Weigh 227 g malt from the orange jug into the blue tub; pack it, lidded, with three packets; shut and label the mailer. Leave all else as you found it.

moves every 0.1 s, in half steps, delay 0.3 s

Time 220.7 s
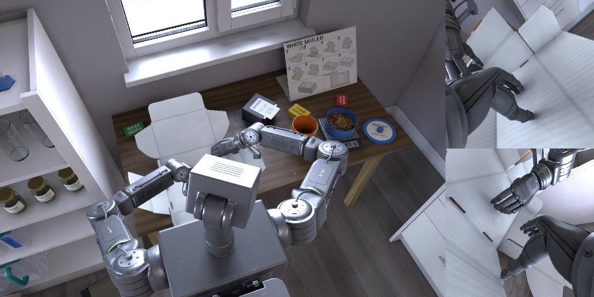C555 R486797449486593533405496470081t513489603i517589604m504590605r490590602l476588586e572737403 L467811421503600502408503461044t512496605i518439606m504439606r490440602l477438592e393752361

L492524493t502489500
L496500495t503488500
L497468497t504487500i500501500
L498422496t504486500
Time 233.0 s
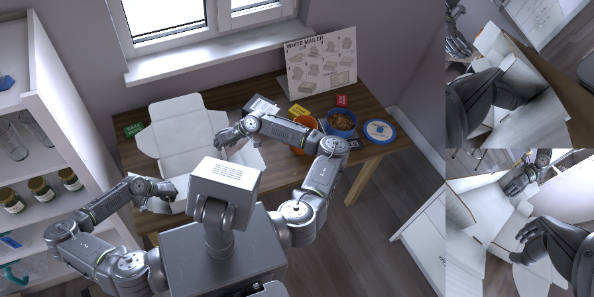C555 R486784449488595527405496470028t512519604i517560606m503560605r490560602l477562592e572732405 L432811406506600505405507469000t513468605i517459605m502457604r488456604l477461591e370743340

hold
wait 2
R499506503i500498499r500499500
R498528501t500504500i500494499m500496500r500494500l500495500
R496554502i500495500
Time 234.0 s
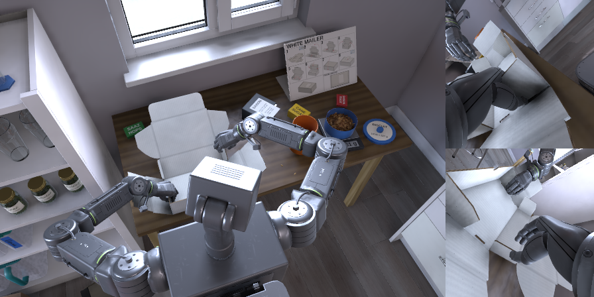C555 R485790450487595527405496470021t512522604i517555605m504556605r490555603l477558592e570734405 L432811406506600505405507469000t513468605i517459605m502457604r488456604l477461591e370743340

Rt500504500i500495500m500496500r500494500l500495500
Rt500504500i500495500m500496500r500494500l500495500
R500502500t500504500i500495500m500496500l500495500
R500502500502500499500t500504500i500495500m500496500l500495500
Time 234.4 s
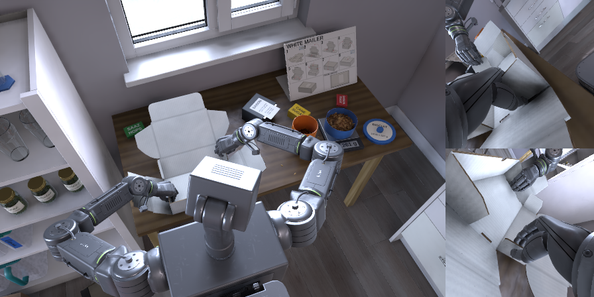C555 R485797450487595527405496470012t513526604i517550605m504552605r490548603l477552592e569738404 L432811406506600505405507469000t513468605i517459605m502457604r488456604l477461591e370743340

R502506490512500503500t500499500i500495500m500496500l500496500e518492492
R503510479523500507500t500499500m500495500
R506514466531500510500t500501500i500498500m500497500r500498499
R508516461532500512500t501512497i500495498m500499499r500497499l500497500
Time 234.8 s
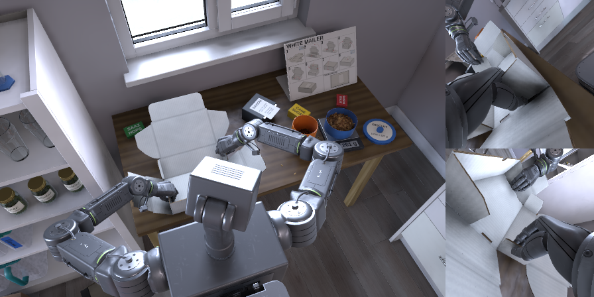C555 R485797450488595528405496470003t512530605i517544606m504547605r490544603l477545592e569738404 L432811406506600506405507469000t513468605i517459605m502457604r488456604l477461591e370743340

R507516464526500508500t503522492i499490496m500498498r500497498
R507518468516500506500t504528487i499487493m500496497r501496498
Rl501498499
R503508488t505527487i499486493m500496498
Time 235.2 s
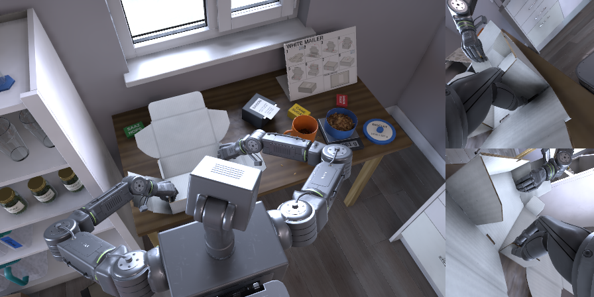C555 R486799445483588544405496470000t512530605i518541605m504543604r490542602l476543592e575738401 L432811406506600506405507469000t513468605i517459605m502457604r488456604l477461591e370743341

R500504496500500500500i500485493
hold
Rl500499500
hold
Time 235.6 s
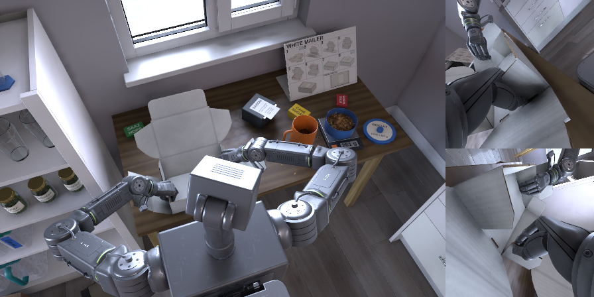C555 R487800442481585549405496469000t511531604i517541605m503542603r490542602l477542592e578738398 L432811406506600506405507469000t512468605i517459605m502457604r488456604l477461591e370743341

R501506493
R506514480t505525489i499486494r500497499l500498499
R510524469498502501500
R511534466
R509536472500502500500
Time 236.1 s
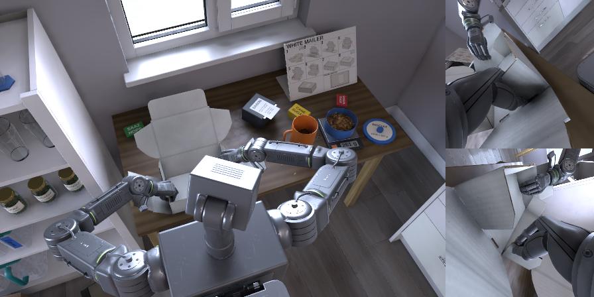C555 R487800441481585550405497469000t511531604i517541605m503542604r490542602l476542592e579738398 L432811406506600506405507469000t512468605i517459605m502457604r488456605l477461591e370743341

R506534480502504499500t507526489i498488495m501498500l499499500
R501530484506506495500
R496526486514508491500
R493520490515510491500m500497499
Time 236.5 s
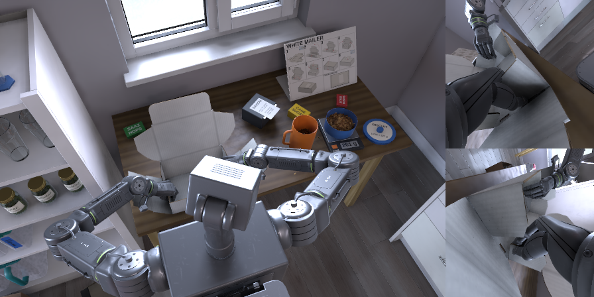C555 R488804437481584550405496469000t510530604i519540605m503541603r490542602l477541591e581740395 L432811406506600506405507469000t512468604i517459605m502457604r488456605l477461591e370743341

R496512495
Rt509525488i501487494
hold
hold
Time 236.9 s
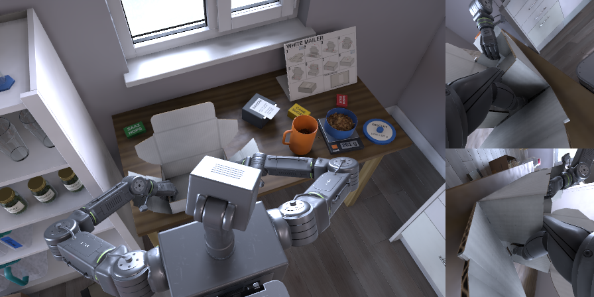C555 R488808434485581557404502473000t509531604i515541605m504542604r490542602l476541592e581745393 L432811406506600506405507469000t512468604i517459605m502457604r488456605l477461591e370743341

hold
Rt509527487i499484492m500496497l499499500
Rt510530485i499482491m500495497
R502508499495502498500t510530484
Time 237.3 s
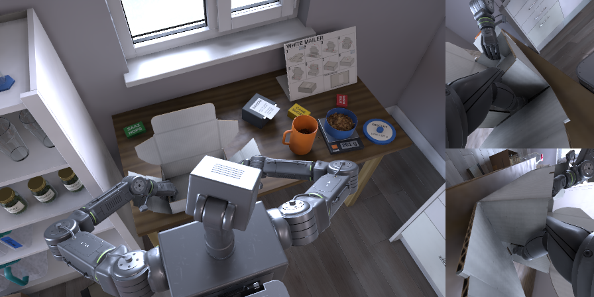C555 R488808434487579559403503474000t510532604i517542605m503542604r490542602l476541592e581747392 L432811406506600506405507469000t512468604i517459605m502457604r488456605l477461591e370743341

R501510497490502498500l499498500
R502512495487502495500
R502514495487502495500
R503512497489502496500
hold
R501508497
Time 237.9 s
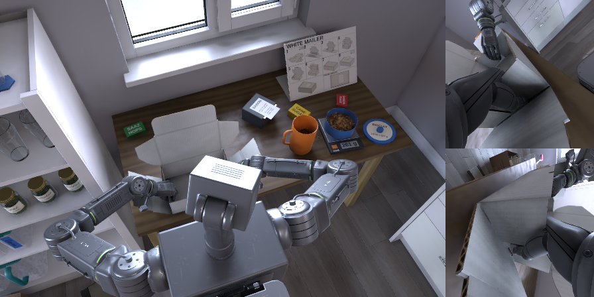C555 R488809434488581557403503474000t510532604i518541605m503542604r490542602l476541592e580746392 L432811406506600506405507469000t512468604i517459605m502457604r488456605l477461591e370743341

hold
hold
L500500500500500500500
hold
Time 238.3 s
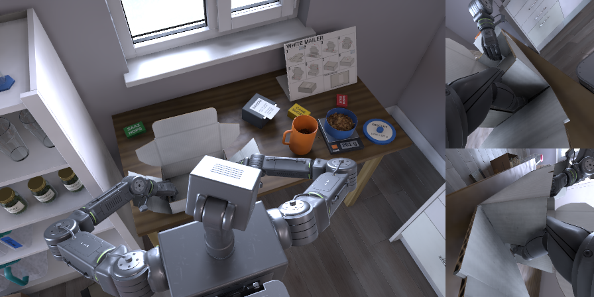C555 R488809434489583554403504475000t510532604i518541605m503542604r490542602l476541592e580746393 L432811406506600506405507469000t512468604i517459605m502457604r488456605l477461591e370743341

Rt511531484l498498499
hold
L501498497500500500500
hold
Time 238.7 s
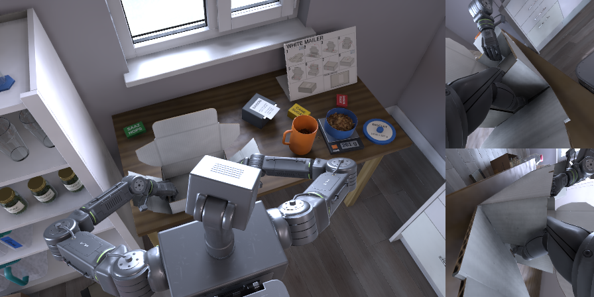C555 R488809434489583554403503475000t510532604i518541605m503542603r490542602l476541592e580746393 L432811406506600505405507469000t512468604i517459605m502456605r488456605l477461591e370742341

L502500499
L502500499
hold
L501498497500500500500
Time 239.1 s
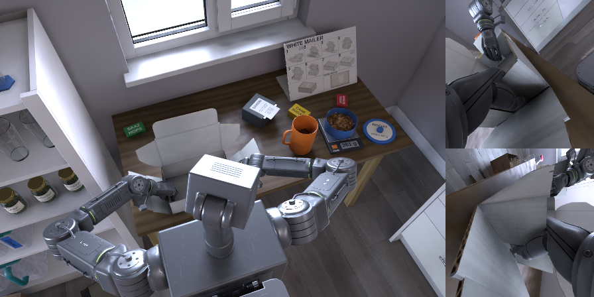C555 R488809434489584554403503475000t511532604i518542605m503542603r490542602l476541592e580746393 L432811406506600505405507469000t512468604i517458605m502456605r488456605l477461591e370742340

hold
hold
hold
Lt504471486i499515493r502507497
Lt502486495i500507497m501503498r501504498
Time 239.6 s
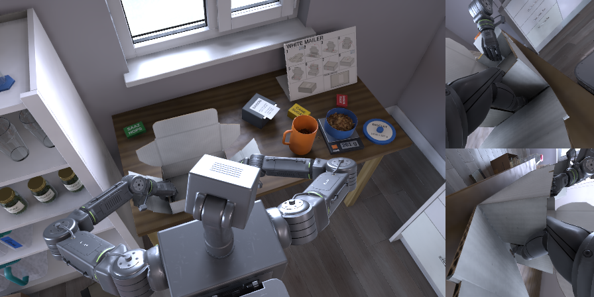C555 R488809434489583554403504475000t511532604i518542605m503542603r490542602l476541592e580746393 L432810406506600504405507470000t512467604i517458605m502456605r488456605l477461591e370742340

Lt500501500i500500499m500499500r500499500
Lt500501500i500499500l500499500
Lt500501500i500498500m500498500r500498500l500498500
Rt511530484i498481490 L500500500t500502500i500498500m500498500r500498500l499497500
Lt500503500i499496500m500496500r501496499l499496500
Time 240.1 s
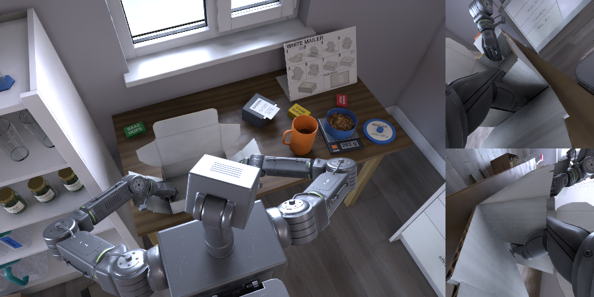C555 R488809433489583554403504475000t511532604i518542605m503542603r490542602l476541592e580746393 L432810406506600504405507470000t512469605i518457605m502455605r488455605l477461591e370742340

Lt500509499i500489500m500491500r501491499l499486501
Lt500517499i500487500m500487500r501485498l500482501
Lt500524498i500483500m501483500r501483499l500481501
Lt500531498i500481500m501482500r501483499l500481500
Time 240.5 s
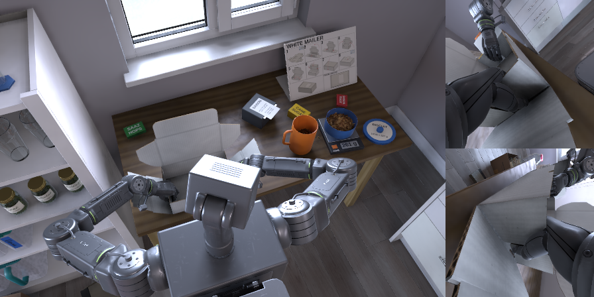C555 R488809433489583554403504475000t511532604i517542605m503542603r490542602l476541592e580746393 L432810406506600505405507469005t513471605i517454605m502452605r488452604l476457591e370742340

Lt500530497i500485500m501486500l500486500
Lt500523497r500492499l502491499
Lt501512498
Ll501497499
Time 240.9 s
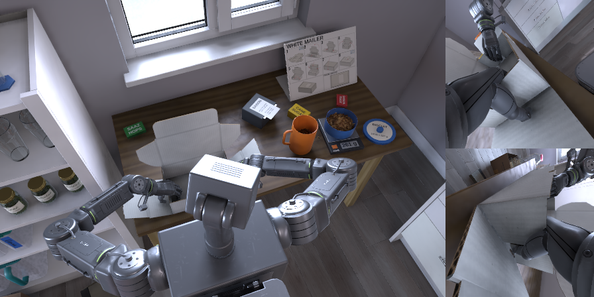C555 R488809433489583554403504475000t511532604i517542605m503542603r490542602l476541592e580746393 L432810406506600505405507469049t513494603i517433606m503432605r490432603l476432593e370742341

Lt500501500
Lt500497501
Lt499495501
Lt499495501
Lt499495501
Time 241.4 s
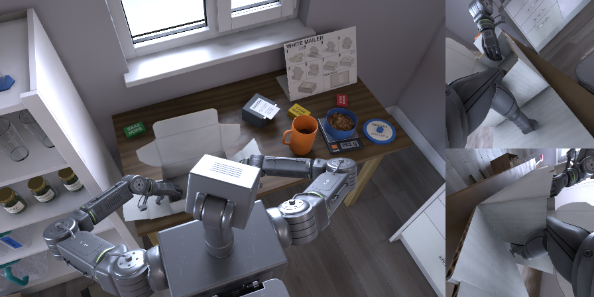C555 R488809433489583554403504475000t512532604i517542605m503542603r490542602l476541592e580746393 L432810406506600505405507469070t513510601i517427605m504427605r490426602l477425592e370742340

Lt499495500
Lt499495500
Lt500495500
Rr500499500
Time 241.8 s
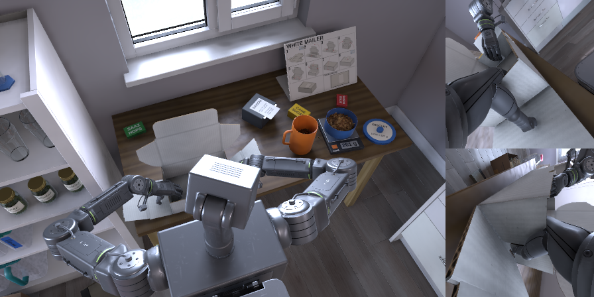C555 R488809433489583554403504475000t512532604i517542605m503542603r490542602l476541592e580746393 L431810406506600505405507469066t513505602i517427605m504427605r490426602l477425591e370742340

Lt500497501
Lt500498501
Lt500498501
Lt500498500
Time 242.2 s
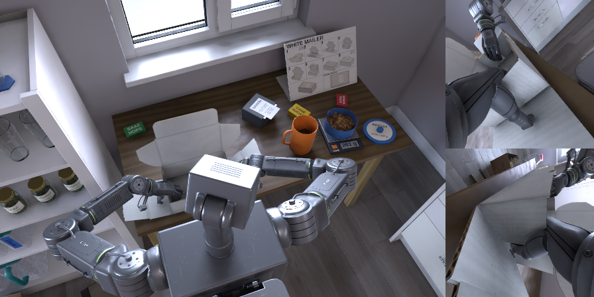C555 R488809433489583554403504475000t512532604i517542605m503542603r490542602l476541592e580746393 L432810406506600505405507469060t512500602i517427605m504427605r490426602l477425591e370742340

Rr500497499l497498499 Lt500498500
L502488499502498499500
L502468499
L501430502t500499501
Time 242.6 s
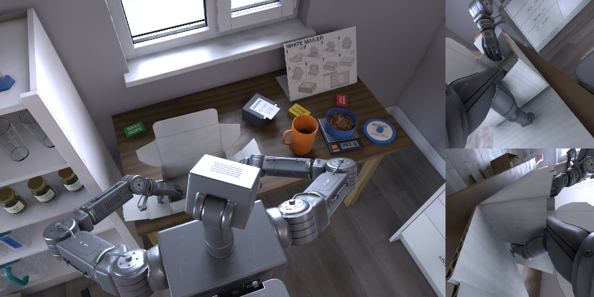C555 R488809433489583554403504475000t512532604i517542605m503542603r489542602l476541592e580746393 L432810406506600505405507469058t512498603i517427605m504427605r490426602l477425591e370742340

L500392500t500498501
L485372496501494502500t500498501
L463370486499488503500e464430466
L429390476496476502500
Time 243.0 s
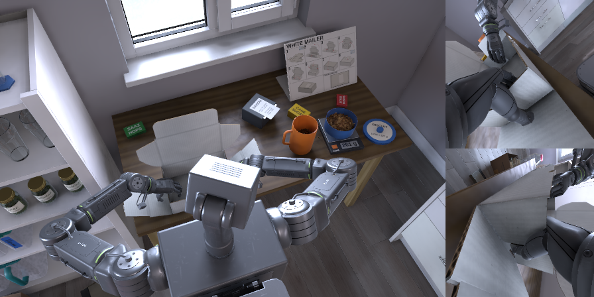C555 R488809433489584554403504475000t512532604i517542605m503542603r489542602l476541591e580746393 L432803407506600506405508469057t512496603i517427605m504427605r490426602l477425591e369740340

L397416464493466503500
L376436456493458503500
L366446454491456504500
L364458453493460503500
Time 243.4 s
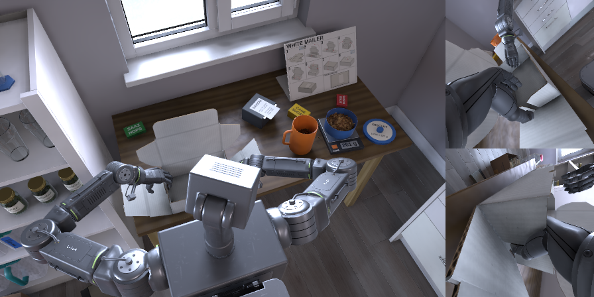C555 R488809433489584554403503475000t512532604i517542605m503542603r489542602l476541591e580746393 L424782404504600506409506460055t512495604i517427605m504427605r490426602l477425591e363729334

L362472454493468503500
L376510461495478503500
L399552468
L435578479
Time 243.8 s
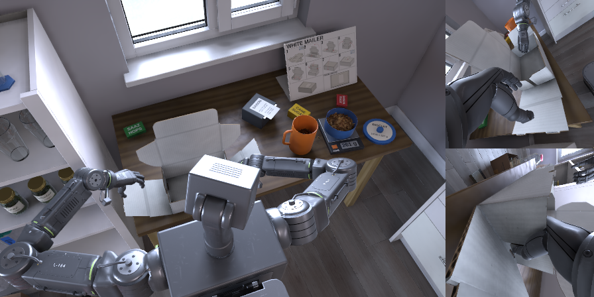C555 R488809433489584554403504475000t512532604i517542605m503542603r489541602l476541591e580746393 L401774396502600502421503439055t512495604i517427605m504427605r490426602l477425591e358722316

L469578490
L492556497
L502530499
L502510499501500502500
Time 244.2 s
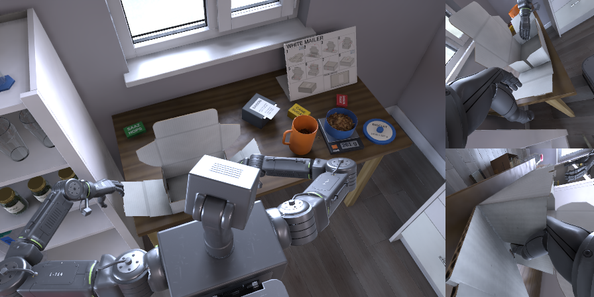C555 R488809433489584554403504475000t512532604i517542605m503542603r489541602l476541591e580746393 L385782391501600500426501433055t512495604i517427605m504427605r490426602l477425591e357722306

hold
Ri498480490m501496499r501497499l498498500
hold
L496504495503500497500
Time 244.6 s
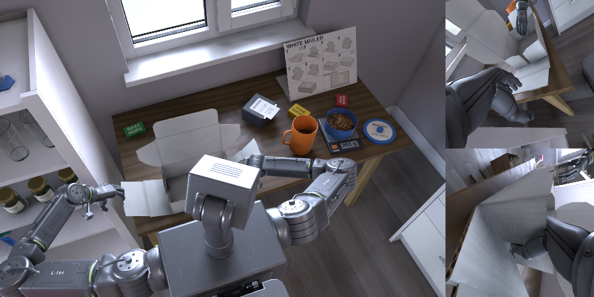C555 R488809433489584554403504475000t512532604i517542605m503542603r489541602l476541591e580746393 L384787391501600500426501433055t512495604i517427605m504427605r490426602l477425591e357724307

L475518489513500485500
L455542483521500475500
L448582482525500473500e504526494
L455610483523500478500
R503506501497500499500 L468608488516500486500
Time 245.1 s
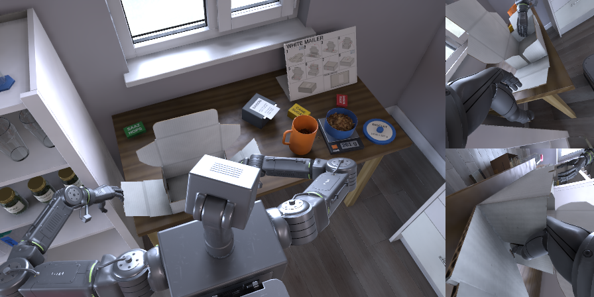C555 R488809433489584554403504475000t512532604i518541605m503542604r489541602l476541592e580746393 L382789390505600504425507434055t512495604i517427605m504427605r490426602l477425591e357724305

L479584492511498490500
L489548494
hold
hold
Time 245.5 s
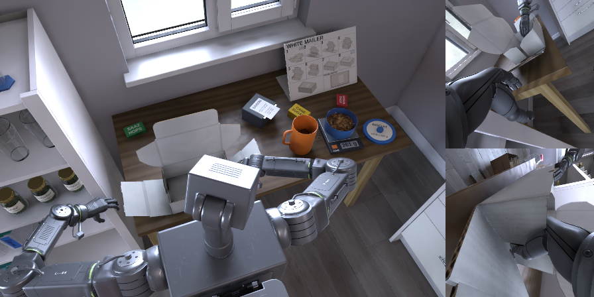C555 R488809433489584554403504475000t512532604i518541605m503542604r489541602l476541592e580746393 L375806388519597516427524436055t512495604i517427605m504427605r490426602l477425591e358730306

Rt509530484l499497499
hold
L503498501
L520498506
L543498513
